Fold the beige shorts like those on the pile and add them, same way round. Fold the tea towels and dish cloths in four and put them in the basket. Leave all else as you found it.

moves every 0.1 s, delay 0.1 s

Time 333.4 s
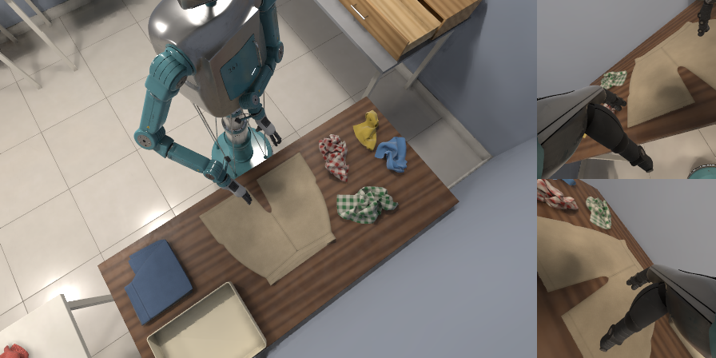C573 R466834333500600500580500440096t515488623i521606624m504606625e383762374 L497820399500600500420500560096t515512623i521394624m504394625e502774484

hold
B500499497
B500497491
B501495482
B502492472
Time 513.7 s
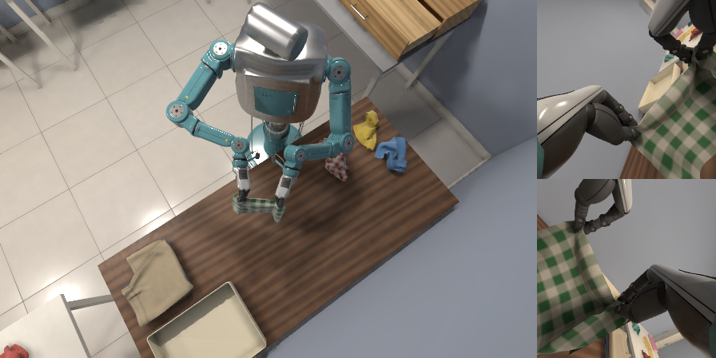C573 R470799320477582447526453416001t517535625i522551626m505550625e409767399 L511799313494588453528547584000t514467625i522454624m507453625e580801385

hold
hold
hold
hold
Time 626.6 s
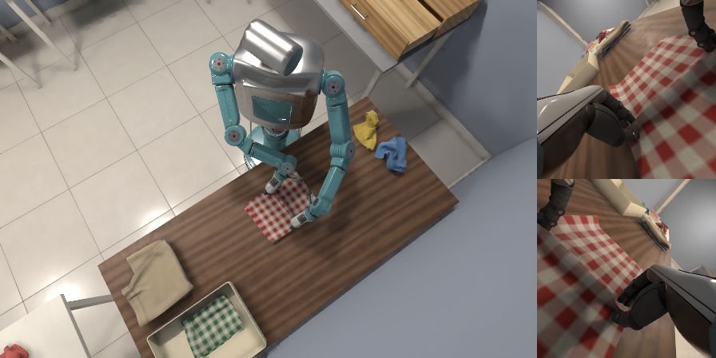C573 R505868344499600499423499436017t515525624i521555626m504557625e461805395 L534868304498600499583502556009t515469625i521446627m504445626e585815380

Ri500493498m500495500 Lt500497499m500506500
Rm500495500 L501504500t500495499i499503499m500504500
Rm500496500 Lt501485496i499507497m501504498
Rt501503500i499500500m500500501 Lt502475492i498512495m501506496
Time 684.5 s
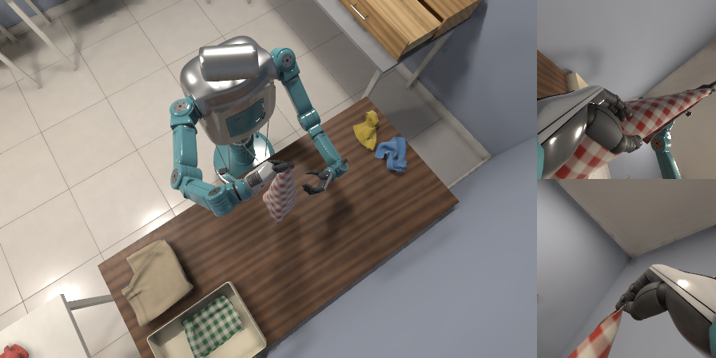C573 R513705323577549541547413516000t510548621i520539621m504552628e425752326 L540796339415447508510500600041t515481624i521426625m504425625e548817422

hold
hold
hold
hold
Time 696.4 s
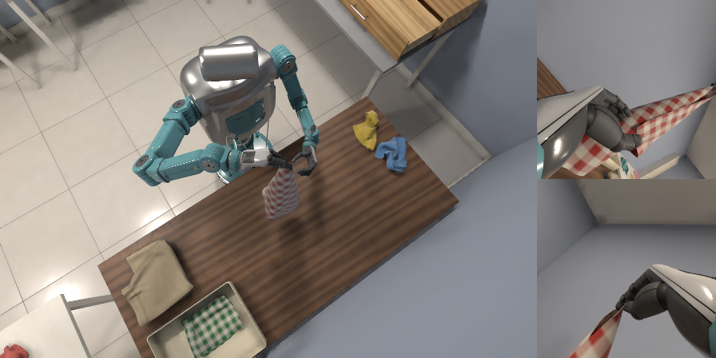C573 R513704323586550490548413487000t510549621i520539621m504552628e398739331 L530791353425457450444500583036t515479624i521427625m504428625e537838463

hold
hold
hold
hold
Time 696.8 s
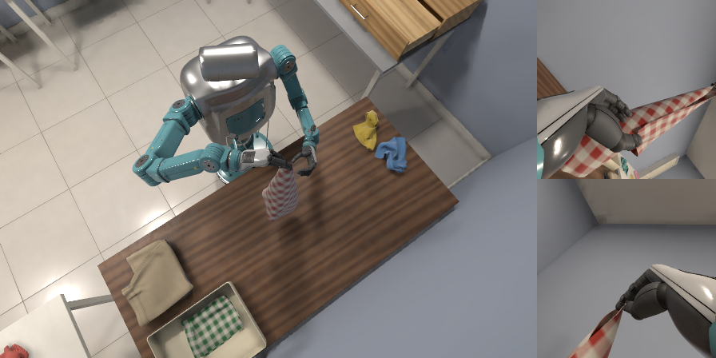C573 R513704323586550490548413487000t510549621i520539621m504552628e398739331 L530792353425457450444500583036t515479624i521427625m504428625e537838463

hold
hold
hold
hold
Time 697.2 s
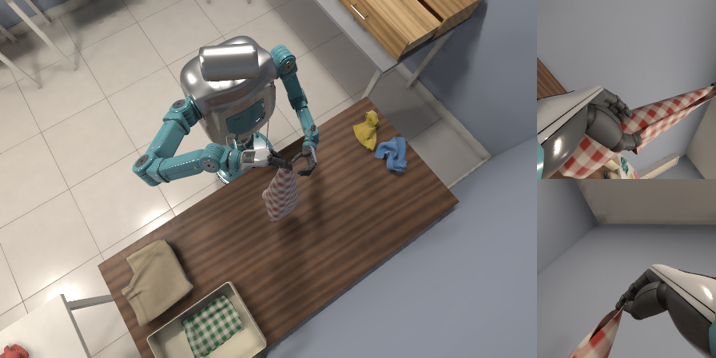C573 R513704323586550490548413487000t510549621i520539621m504552628e398739331 L530792353425457450444500583036t515479624i521427625m504428625e537838463

hold
hold
hold
hold
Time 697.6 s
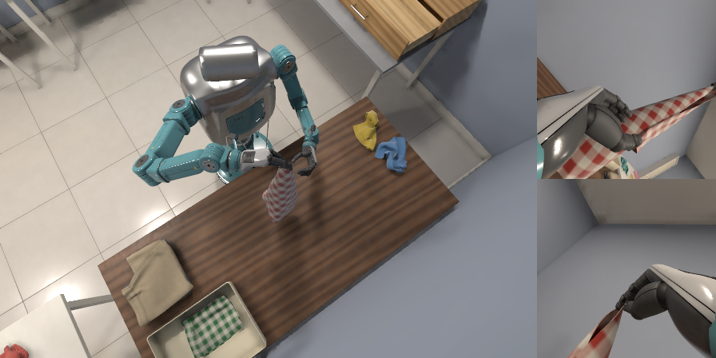C573 R513704323586550490548413487000t510549621i520539621m504552628e398739331 L530792353425457450444500583036t515479624i521427625m504428625e537838463

hold
hold
hold
hold
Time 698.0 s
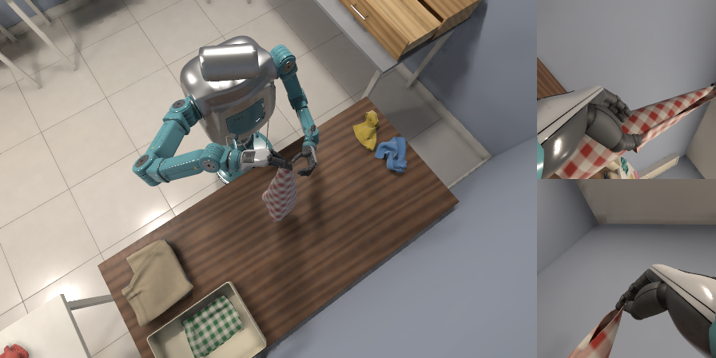C573 R513704323586550490548413487000t510549621i520539621m504552628e398739331 L530792353425457450444500583036t515479624i521427625m504428625e537838463

hold
hold
hold
hold
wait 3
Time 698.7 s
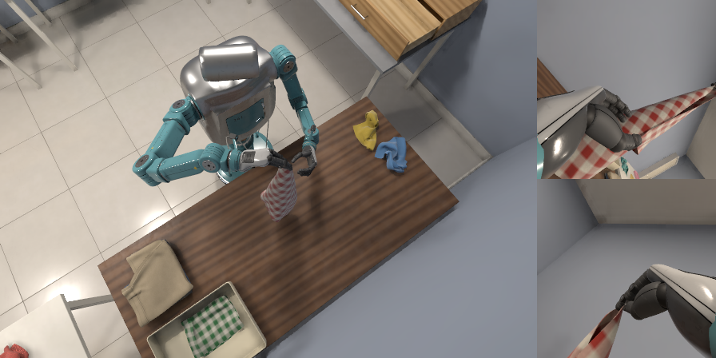C573 R513704323586550490548413487000t510549621i520539621m504552628e398739331 L530792353425457450444500583036t515479624i521427625m504428625e537838463

hold
hold
hold
hold
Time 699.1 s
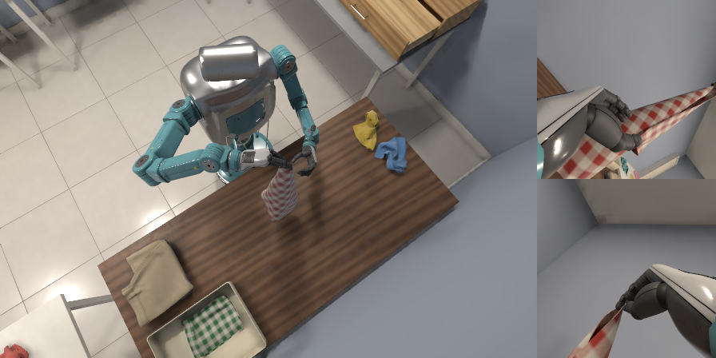C573 R513704323586550490548413487000t510549621i520539621m504552628e398739331 L530792353425457450444500583036t515479624i521427625m504428625e537838463

hold
hold
hold
hold
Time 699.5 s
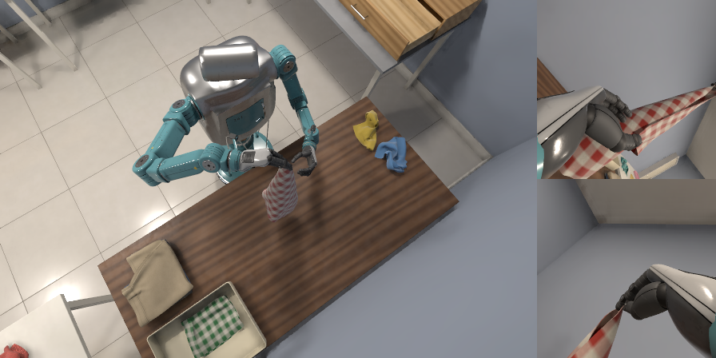C573 R513704323586550490548413487000t510549621i520539621m504552628e398739331 L530792353425457450444500583036t515479624i521427625m504428625e537838463

hold
hold
hold
hold
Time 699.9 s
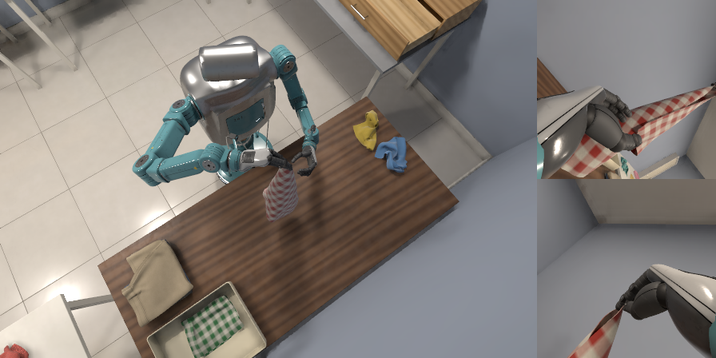C573 R513704323586550490548413487000t510549621i520539621m504552628e398739331 L530792353425457450444500583036t515479624i521427625m504428625e537838463

hold
hold
hold
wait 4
L497499499500499499500t500496500i500504500m500504500
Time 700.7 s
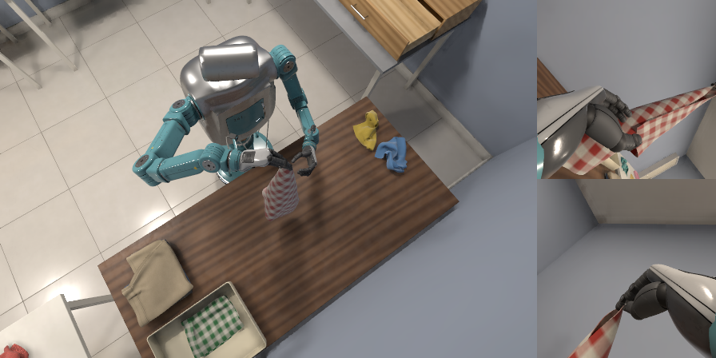C573 R513704323586550490548413487000t510549621i520539621m504552628e398739331 L530792353425457450444500583036t515479624i521427625m504428625e537838463

L494497497
L491496495500498499500t500498500i499500500m500499500
L489495493500497499500t500492498i500503499m500502499
L489495493501497499500t500499500i500501500m500501500
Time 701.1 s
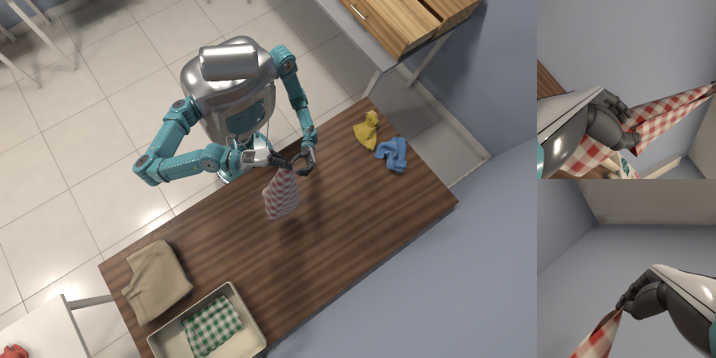C573 R513704323586550490548413487000t510549621i520539621m504552628e398739331 L528791352425458448443500582030t515476624i521430625m504430625e538838463

L489494493t500494499i500504500
L488494494500498499500t501489497i500507498m500504499e503498494
L488494494500497499500t500502500i500500501m500500501e494501492
L488494494i500498501e483505491
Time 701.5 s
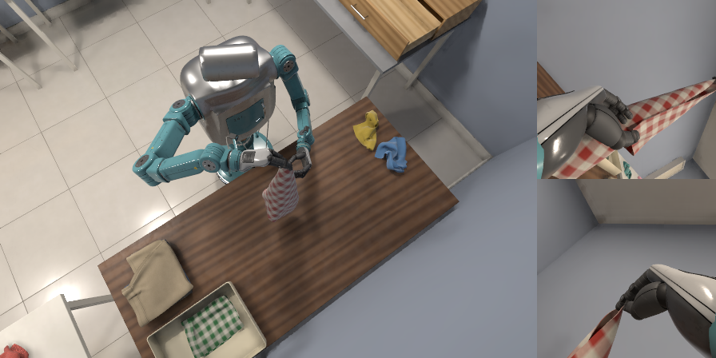C573 R513704323586550490548413487000t510549621i520539621m504552628e398739331 L523788348427460445440501580021t515469623i521434625m504432625e541837460

L489495494501498500500e474508489
L491496494501498499500t500504501e475506490
L494496496501498499500e482504493
L496498498
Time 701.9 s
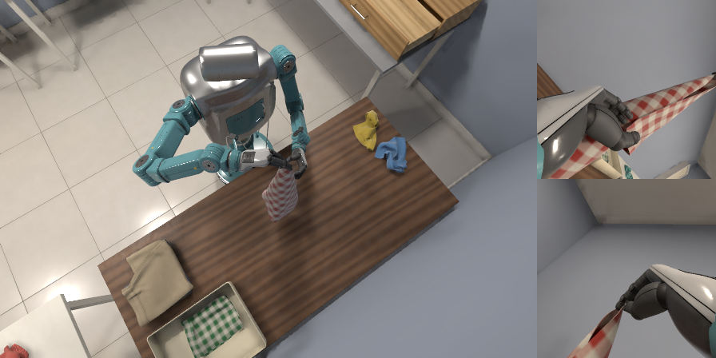C573 R513705323586550490548413487000t510549621i520539621m504552628e398739331 L519786346428460443438500578027t515473624i521432626m504432626e532839456

hold
hold
hold
hold
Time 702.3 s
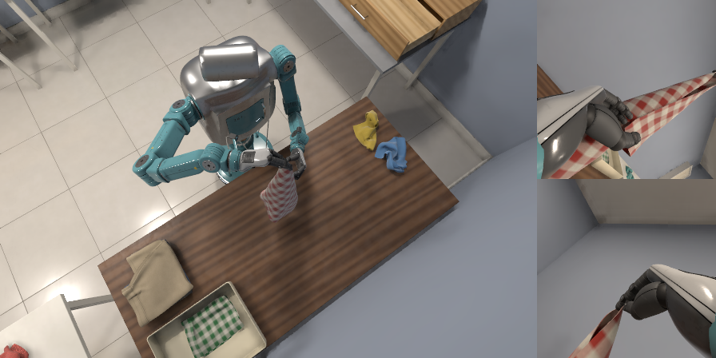C573 R513704323586550490548413487000t510549621i520539621m504552628e398739331 L517786345428461442437500578028t515475624i521432626m504431626e530839455

hold
hold
hold
hold
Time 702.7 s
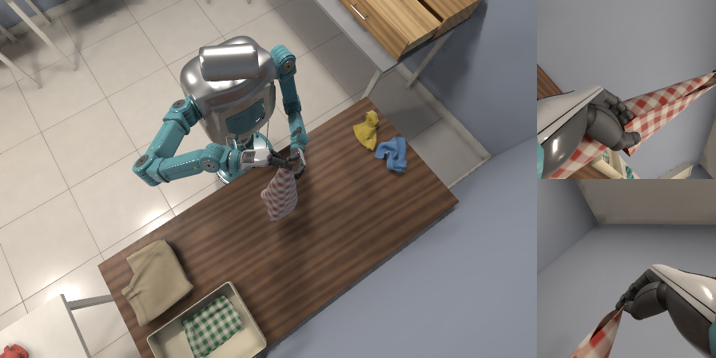C573 R513704323586550490548413487000t510549621i520539621m504552628e398739331 L517786345428461442437500578028t515475624i521432626m504431626e530839455

hold
hold
hold
hold
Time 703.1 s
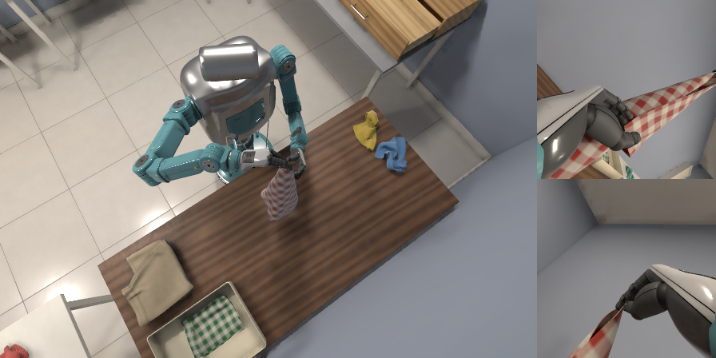C573 R513704323586550490548413487000t510549621i520539621m504552628e398739331 L517786345428461442437501578028t515475624i521432626m504431626e530839455

hold
hold
hold
hold
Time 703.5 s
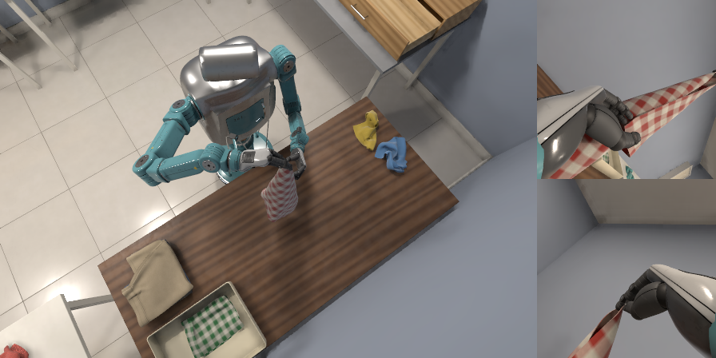C573 R513704323586550490548413487000t510549621i520539621m504552628e398739331 L517786345428461442437501578028t515475624i521432626m504431626e530839455

hold
L502500497
L503500494e508497496
L503500492e511496494
L502499491e510496493
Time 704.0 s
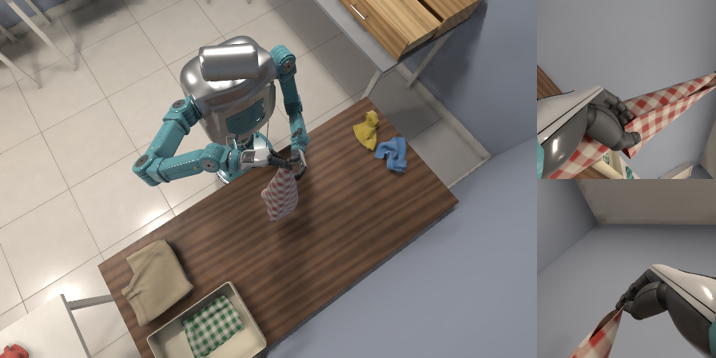C573 R513704323586550490548413487000t510549621i520539621m504552628e398739331 L518786344428461442437501578028t515475624i521432626m504431626e531839454

L500499491
L498499492
L495500493
L493499492
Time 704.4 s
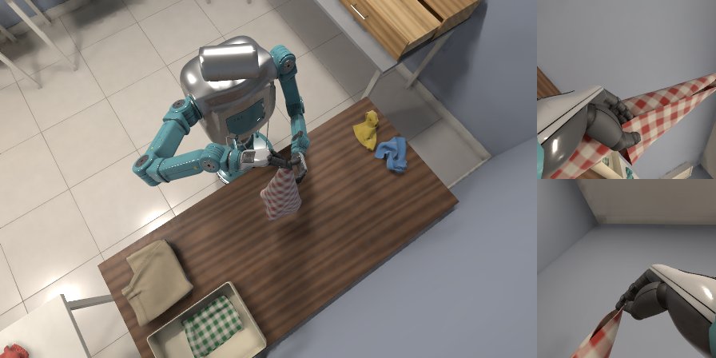C573 R513704323586550490548413487000t510549621i520539621m504552628e398739331 L518785340428461442437500578028t515475624i521432626m504431626e534838451

L492499491
L491499492
L491499493
L493499495
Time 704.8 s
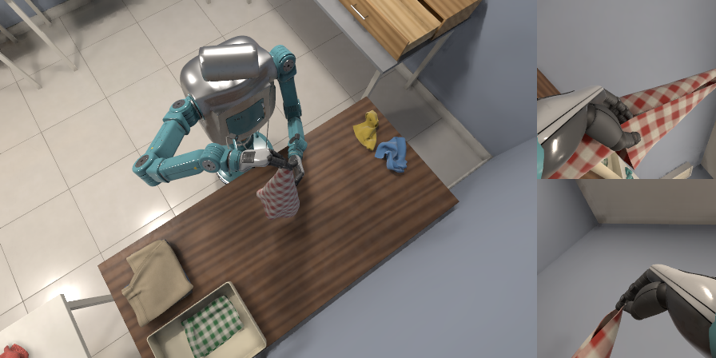C573 R513704323586550490548413487000t510549621i520539621m504552628e398739331 L514785337428461442437501578028t515475624i521432626m504431626e530838448

hold
L499500499
hold
hold
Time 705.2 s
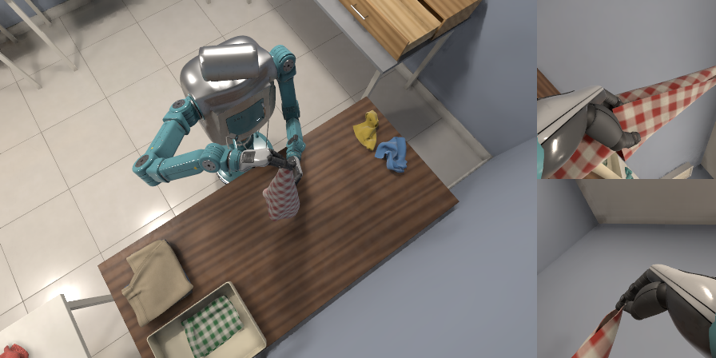C573 R513704323586550490548413487000t510549621i520539621m504552628e398739331 L513785336428461442437501578028t515475624i521432626m504431626e528838446

hold
hold
hold
hold
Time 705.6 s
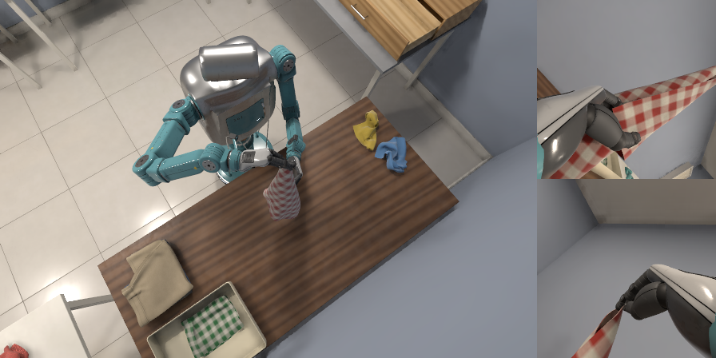C573 R513704323586550490548413487000t510549621i520539621m504552628e398739331 L513785336428461442437501578028t515475624i521432626m504431626e528838446

hold
hold
hold
hold
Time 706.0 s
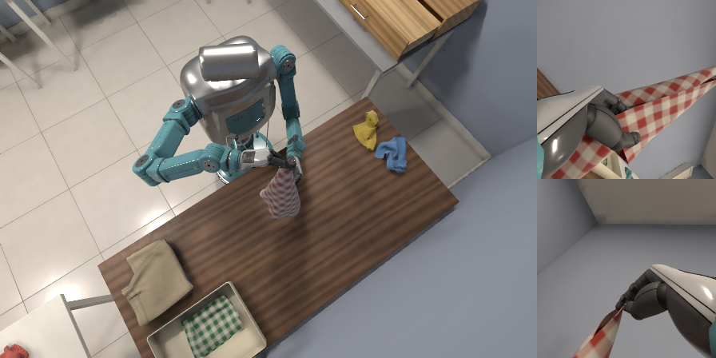C573 R513704323586550490548413487000t510549621i520539621m504552628e398739331 L513785336428461442437501578028t515475624i521432626m504431626e528838446

hold
hold
hold
hold
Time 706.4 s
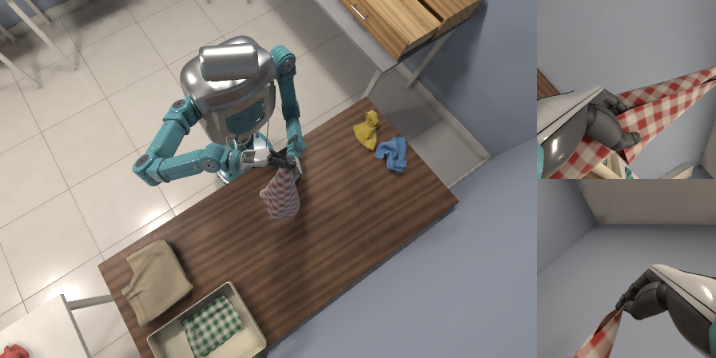C573 R513704323586550490548413487000t510549621i520539621m504552628e398739331 L513785336428461442437501578028t515475624i521432626m504431626e528838446

hold
hold
hold
hold
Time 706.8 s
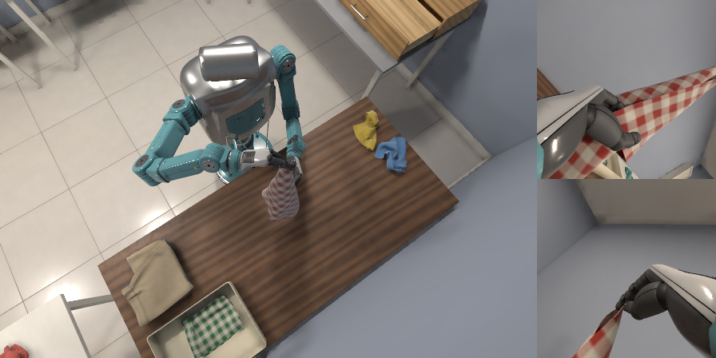C573 R513704323586550490548413487000t510549621i520539621m504552628e398739331 L513785336428461442437501578028t515475624i521432626m504431626e528838446

hold
hold
hold
hold
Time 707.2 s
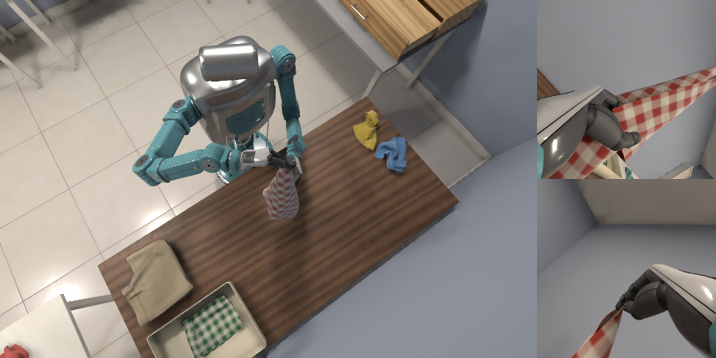C573 R513704323586550490548413487000t510549621i520539621m504552628e398739331 L513785336428461442437501578028t515475624i521432626m504431626e528838446

hold
hold
hold
hold
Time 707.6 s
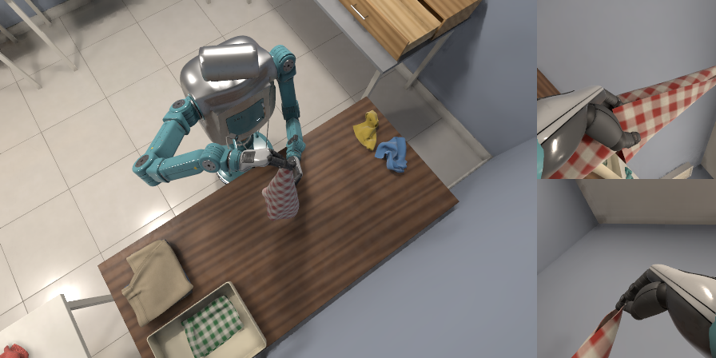C573 R513704323586550490548413487000t510549621i520539621m504552628e398739331 L513785336428461442437501578028t515475624i521432626m504431626e528838446

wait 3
L502500502t500497500i500504500m500504499
L505500503t500495500i500506500m500506499
L506500504
L505500504t500496500i500506500m500505500
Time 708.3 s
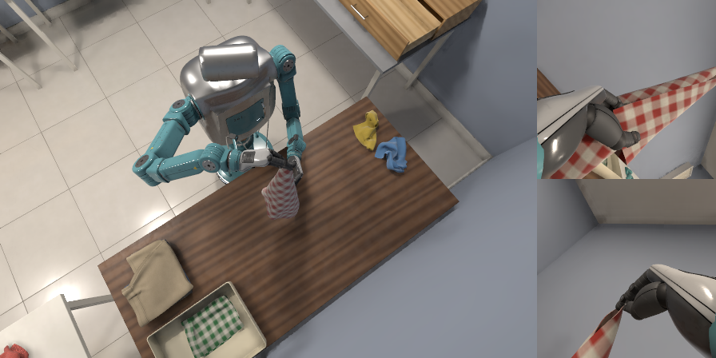C573 R513704323586550490548413487000t510549621i520539621m504552628e398739331 L514785336428461442437500578023t515472624i521435626m504435625e529838447

L503500503t500496500i500506500m500504500
Li500506500m500504500
Lt500496500i500506499m500505500
Lt500496500i500506499m500504500
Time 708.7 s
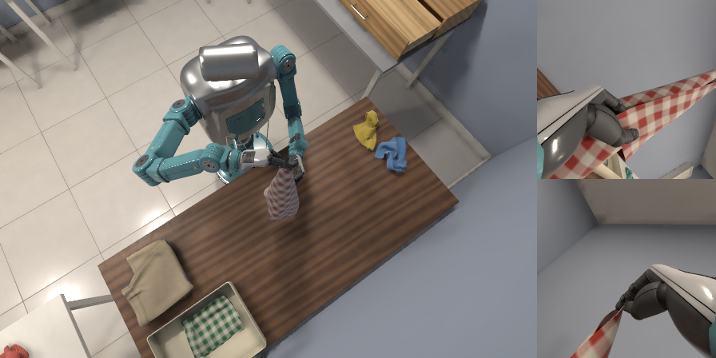C573 R513704323586550490548413487000t510549621i520539621m504552628e398739331 L515785337428461442437500578012t515468624i521442626m504440625e530838448

Lt500496500i500506500m500504500
Lt500496500m500505500
Lt500496500i500505499
Lt500496500i500505498m500505500
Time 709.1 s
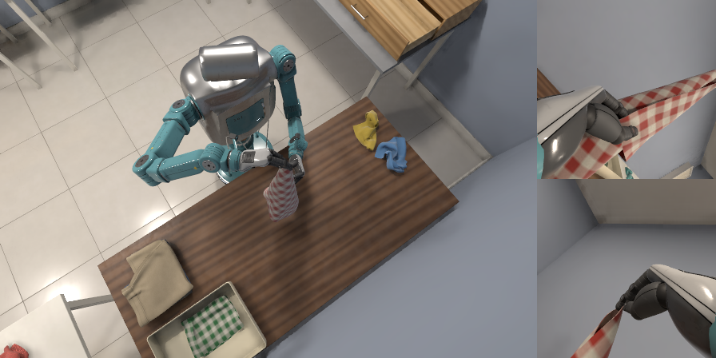C573 R513704323586550490548413487000t510549621i520539621m504552628e398739331 L515785337428461442437500578002t516463624i521448626m504445625e530838448

Lt500494500m500505500
Lm500505500
Lt500492498i499505499m500502499
Lt502479492i498514495m501507496
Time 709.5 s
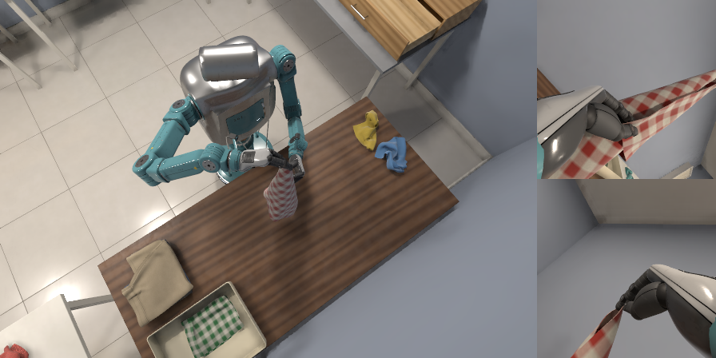C573 R513704323586550490548413487000t510549621i520539621m504552628e398739331 L515785337428461442437501578000t515463626i522449626m504450626e530838448

Lt504468485i497521490m501511494
Lt505464482i497523488m501512493
hold
R500500500500501500500 L501500500
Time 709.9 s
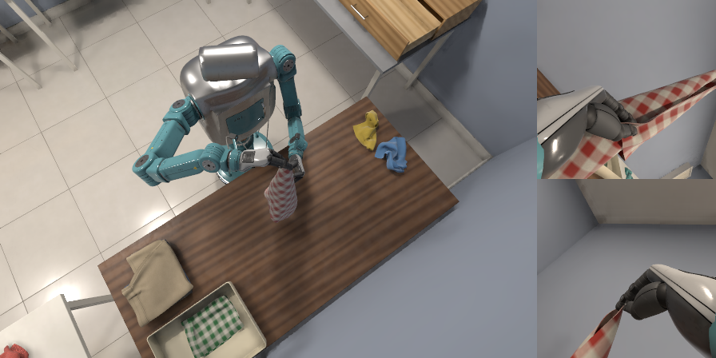C573 R513704323586550490548413487000t510549621i520539621m504552628e398739331 L515785337428461442437501578000t514462625i521452625m504451625e530838448

R497501499500502500500 L503497502501500496500
R495503497500503501500 L507492504501499491500e513497499
R493505496501504501500 L510487506502499486500e524493499
R492507495501505501500 L513485508503499484500e530490499
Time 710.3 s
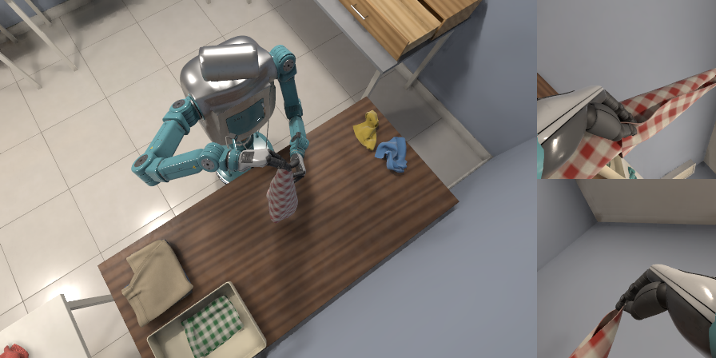C573 R512705323586550489548413486000t510549621i520539621m504552628e396739331 L516784338427464442437502578000t514461625i522452625m503451625e532837448

R491507495500505502500 L514483508504499482500e531487498
R490508495500505502500 L513483508504500482500e532485496
R490507495500506502500 L512482508504500481500
R491508494500506502500 L512482508503500481500
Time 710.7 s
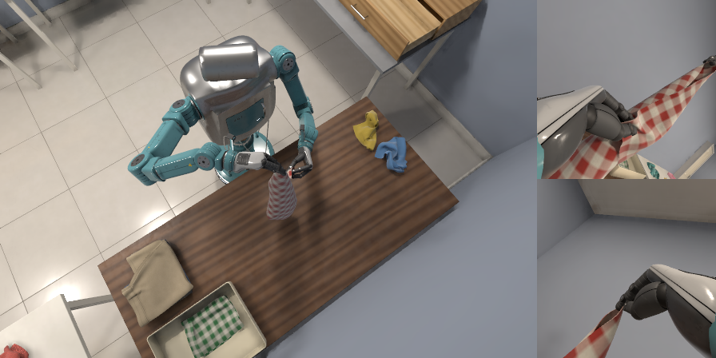C573 R508708320584552482549415482000t510549621i520539621m504552628e393740332 L522777341421488439438515577000t514461625i522452625m503451625e545832447

R492508495500505501500 L512481508503500482500
R492509495501506501500 L512481508504499482500m502511494
R491508495501506502500 L512481507504499482500
R491508495500506502500 L511481507503500482500
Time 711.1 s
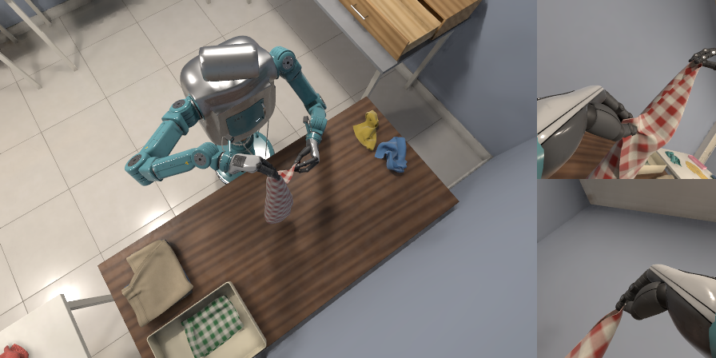C573 R504712317581553476549416477000t510549621i520539621m504552628e389742332 L527771345422513439443527578000t514461625i522452625m503451625e559823445

R492509495500505502500 L511481507503499482500
R492509495500505501500 L510481507503498482500
R492509495500505501500 L510481507502496482500
R492509495501506501500 L510481506500494483500
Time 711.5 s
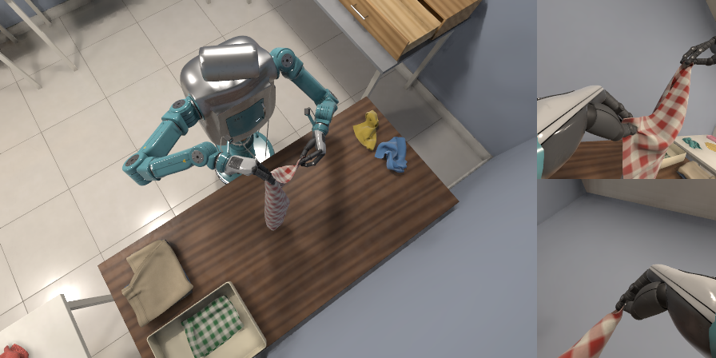C573 R500715315578555470549417473000t510549621i520539621m504552628e387744332 L532764348430536439451538578000t514460625i522452625m502451625e570810443

R493509495501506502500 L510481506499492483500
R493509495500505502500e494499503 L511481505499491483500
R493510496500505501500 L511481504499492483500
R493510496500505501500 L511481504499492484500
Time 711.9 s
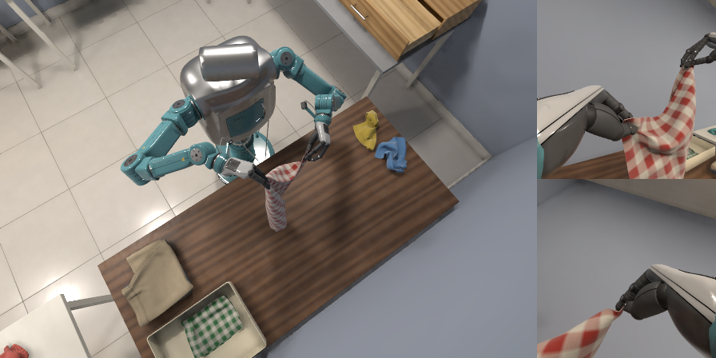C573 R497719313574557464548418469000t510549621i520539621m504552628e384745333 L537756350448551432453550573000t514460625i522452625m502451625e576800441

R493511496501505502500 L511481503498492484500
R493511495501505502500 L511481502498492483500
R493511496500505501500 L511481502499492483500
R493511496500506501500 L512480502499491483500
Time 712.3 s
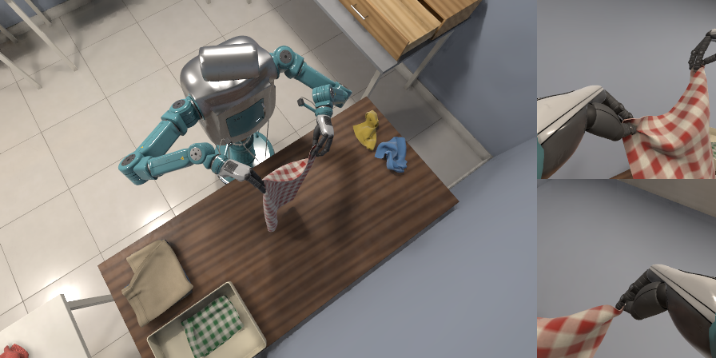C573 R494724311570559459547419465000t510549621i520539621m504552628e382746334 L542749351470560426459562567000t514459624i522452625m502451625e580791439

R494511496501506501500 L512481501499491484500
R494511496501505502500 L512481500499492484500
R494511496500505502500 L512481499499492483500
R494511496500505501500 L511480499499492483500
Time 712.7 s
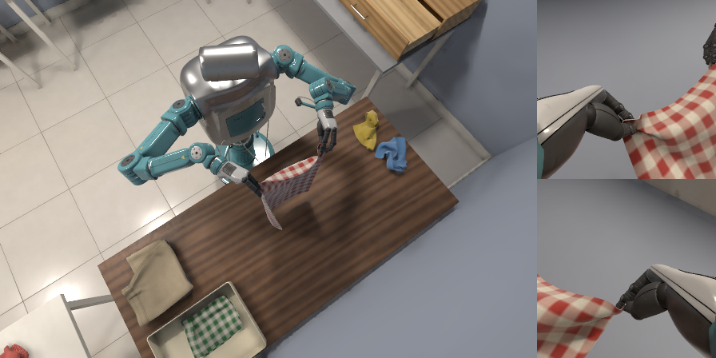C573 R491729309566560454545420460000t510549621i520539621m504552628e381748334 L548741351494563423467572561000t514459624i522452625m502451625e581781437

R496509497501504501500 L509484500499493487500
R497507498501503501500 L507488500499495490500
R499504499500502501500 L504494500499497494500
L502498500
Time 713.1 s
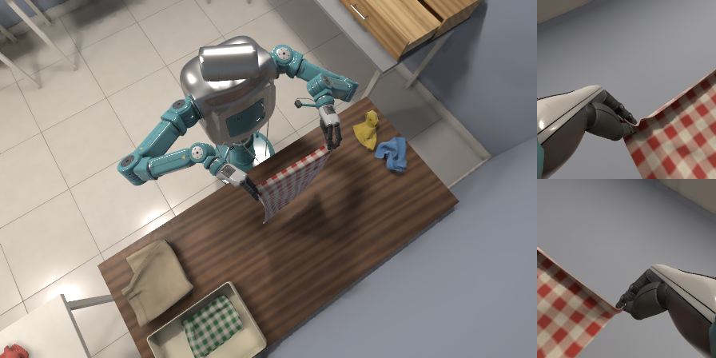C573 R489733307562561451544421457000t510549621i520539621m504552628e380749334 L553734351514561422476578557000t514459624i522452625m502451625e582775436

hold
R499500500
hold
B497499500
